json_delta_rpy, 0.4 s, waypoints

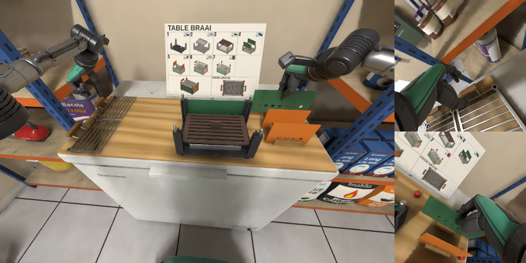R 626 -237 118, 15 -1 -99, 99 1 15, 0, tips 16 41 123, 24 51 126, 6 51 125, -10 40 58, -21 40 52. L 657 483 76, -1 -4 -100, 0 -100 4, 48, tips 15 -15 124, 24 -78 125, 7 -78 125, -10 -40 66, -21 -39 59. Base. Head 5 36. Camera 164 8 400, 69 8 -72, 9 -100 -2

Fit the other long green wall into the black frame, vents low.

{"right": {"position": {"x": -22.5, "y": 25.9, "z": 94.5}, "rotation": {"roll": 0.1, "pitch": -0.1, "yaw": 0.5}, "thumb": {"thumb_x": 9.7, "thumb_y": 51.6, "thumb_z": -42.9}, "index": {"index_x": -9.8, "index_y": -31.3, "index_z": -20.2}, "middle": {"middle_x": -2.9, "middle_y": -28.6, "middle_z": -21.3}, "ring": {"ring_x": 0.1, "ring_y": 1.9, "ring_z": -2.0}, "little": {"little_x": -0.1, "little_y": 1.3, "little_z": -1.3}}, "left": {"position": {"x": -0.5, "y": 0.4, "z": -0.1}, "thumb": {"thumb_x": 0.1, "thumb_y": -0.1, "thumb_z": 0.0}, "index": {"index_x": -0.1, "index_y": -0.5, "index_z": -0.4}, "middle": {"middle_x": 0.0, "middle_y": 0.1, "middle_z": -0.1}, "ring": {"ring_x": 0.0, "ring_y": -0.2, "ring_z": 0.1}, "little": {"little_x": 0.3, "little_y": 0.0, "little_z": 0.0}}, "base": {"forward": 0.0, "left": -0.1, "turn_left": 0.0}}
